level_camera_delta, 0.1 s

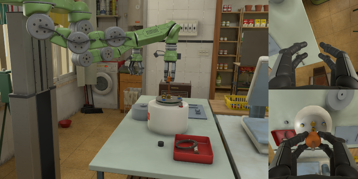R 192 217 1287, -1 100 0, 20 0 98, 22, tips 19 -19 145, 18 19 146, -18 18 146, -18 -19 145. L 15 272 1810, 0 100 0, -84 0 54, 33, tips 18 24 147, 18 -25 147, -18 -24 147, -18 24 146. Base. Camera 503, 0 21 98, 100 -1 0

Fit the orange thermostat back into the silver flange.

R501510499501500500485t498527487i502462478m502463479r502536480 L500500500500500500501t500500500i500501500m500500499r500500500 B500500500
